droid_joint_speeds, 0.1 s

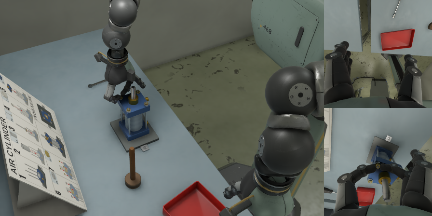R joints 112 32 -121 99 -69 16 -52, 549 -194 154, -1 0 -100, -90 -44 0, 7, tips 0 -13 129, 23 80 144, 0 12 131, -23 86 142. L joints -33 139 32 91 -77 39 -147, 537 401 340, 0 0 -100, 0 -100 0, 126, tips 0 76 145, 23 -74 147, 0 -74 147, -23 -74 147. Torso joints 816. Base. Camera 866 606 996, -35 -60 -72, -88 47 4

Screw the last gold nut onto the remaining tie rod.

[0.11, -0.07, -0.18, 0.00, 0.15, 0.08, -1.76, 0.94, 0.000, 0.000, 0.000, 0.000, 0.000, 0.000, 0.000, 0.000, 0.000, 0.000, 0.000, 0.000, 0.00, 0.00, 0.00, -0.01, 0.00, 0.00, 0.00, 0.00, 0.000, 0.000, 0.000, 0.000, 0.000, 0.000, 0.000, 0.000, 0.000, 0.000, 0.000, 0.000, 0.000, 0.000, 0.000, 0.00]
